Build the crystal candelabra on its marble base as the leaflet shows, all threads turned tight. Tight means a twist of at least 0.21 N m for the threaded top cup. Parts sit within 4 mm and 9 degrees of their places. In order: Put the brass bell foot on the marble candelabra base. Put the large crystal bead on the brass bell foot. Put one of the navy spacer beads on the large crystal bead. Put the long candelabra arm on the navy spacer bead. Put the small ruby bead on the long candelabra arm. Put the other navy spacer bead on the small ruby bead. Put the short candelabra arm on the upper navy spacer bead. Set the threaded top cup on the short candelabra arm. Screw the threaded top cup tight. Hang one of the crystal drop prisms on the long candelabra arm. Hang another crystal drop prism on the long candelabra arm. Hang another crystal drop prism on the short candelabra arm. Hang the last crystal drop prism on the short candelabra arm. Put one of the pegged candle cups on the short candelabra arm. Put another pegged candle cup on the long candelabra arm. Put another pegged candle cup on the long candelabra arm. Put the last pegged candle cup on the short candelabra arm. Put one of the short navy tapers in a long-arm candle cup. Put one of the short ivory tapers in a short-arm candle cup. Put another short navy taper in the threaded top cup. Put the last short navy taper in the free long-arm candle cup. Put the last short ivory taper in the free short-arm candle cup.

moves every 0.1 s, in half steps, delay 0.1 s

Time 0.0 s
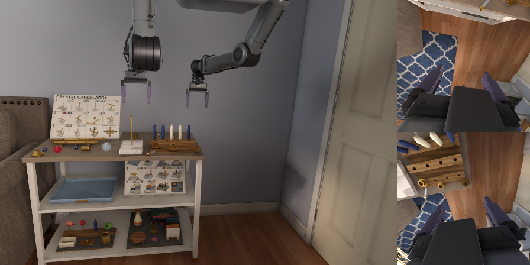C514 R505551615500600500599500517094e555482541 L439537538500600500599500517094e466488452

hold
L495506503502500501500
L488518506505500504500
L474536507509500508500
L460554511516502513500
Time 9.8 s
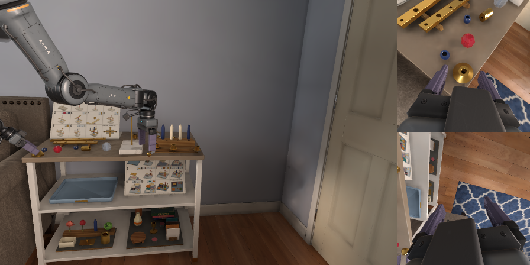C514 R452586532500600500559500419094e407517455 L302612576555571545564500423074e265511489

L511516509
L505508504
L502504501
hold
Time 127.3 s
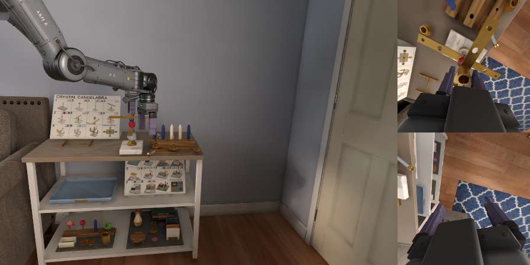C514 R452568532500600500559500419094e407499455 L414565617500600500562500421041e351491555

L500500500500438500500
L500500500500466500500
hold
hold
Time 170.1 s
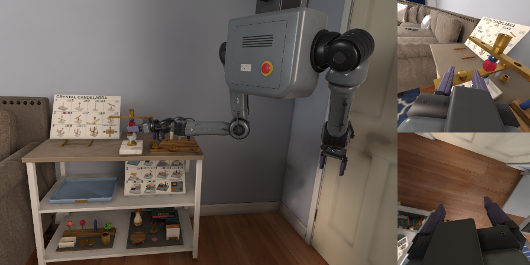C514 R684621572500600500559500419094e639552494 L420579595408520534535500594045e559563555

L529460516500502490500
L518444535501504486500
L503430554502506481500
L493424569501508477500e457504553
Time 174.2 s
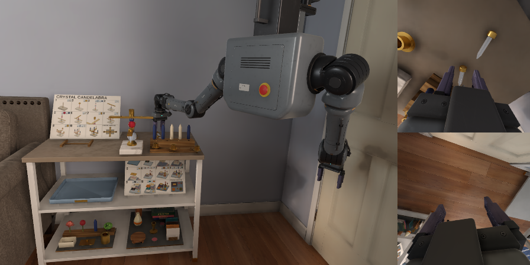C514 R684638572500600500559500419094e639569494 L443605681493599508575500566045e503552607

L499520502500502500500
L497532503
L497540503
L499540502501500498500
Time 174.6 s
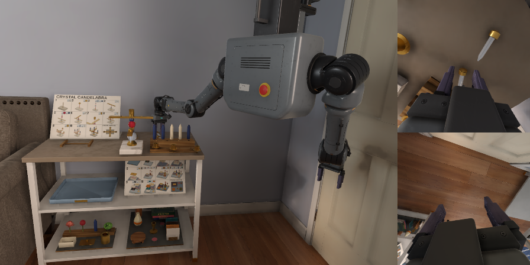C514 R684638572500600500559500419094e639569494 L442611682493599507576500565045e503551607

L499532502
L499520502
L497512503
hold
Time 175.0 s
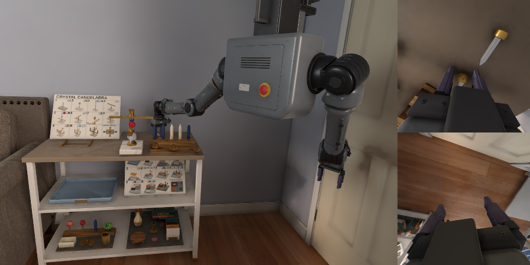C514 R684638572500600500559500419094e639569494 L442616682494599508576500565045e502549608

hold
hold
hold
L501500498500500500467
hold
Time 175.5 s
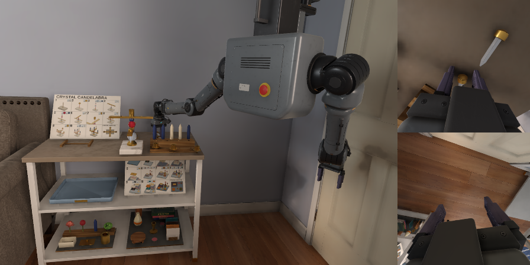C514 R684638572500600500559500419094e639569494 L442616682494599508576500565045e502549608

L500500500
hold
hold
hold
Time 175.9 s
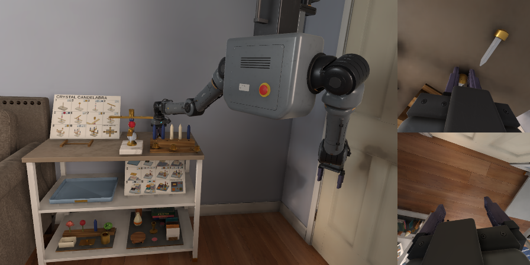C514 R684638572500600500559500419094e639569494 L442616682494599508576500565022e502549608

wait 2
L500498500
L500490500
L498476496502500504500
L498458490503498505500
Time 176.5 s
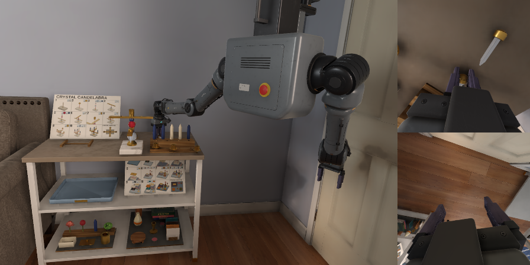C514 R684638572500600500559500419094e639569494 L442615682493599508576500565022e502550608

L495438483506498508500
L492414478508498512500
L491400472510496516500
L490394468513496519500
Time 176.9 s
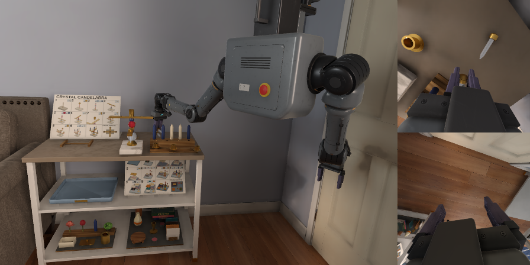C514 R684638572500600500559500419094e639569494 L440596677483597515574502567022e505559600

L489396463515496520500
L485400455518494525500
L480410445523494532500
L477422433528492536500
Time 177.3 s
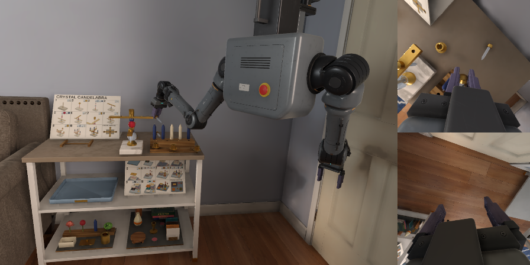C514 R684638572500600500559500419094e639569494 L438576669467591526571506570022e505564591

L477428424534492541500
L476430419537492543500
L476430416539492544500
L474428415540492546500e582540430
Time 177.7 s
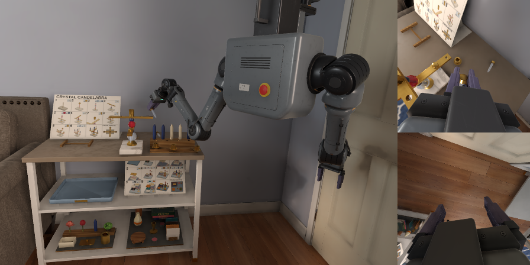C514 R684638571500600500559500419094e639569494 L433560652441567544565508576022e510574572

L475432413543492545500e614536464
L477444411543494545500e623526482
L480458417540496543500
L485474426534498538500
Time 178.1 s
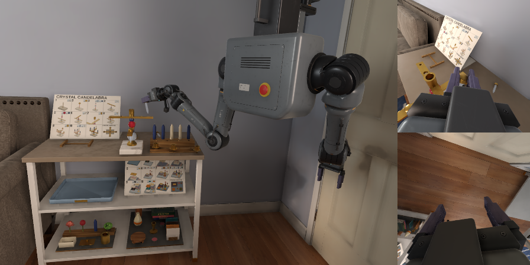C514 R684638572500600500559500419094e639569494 L428545631421523557559503581022e536581561

L488486441527498530500
L493494464519500518500
L497500482510500510500
L496502492
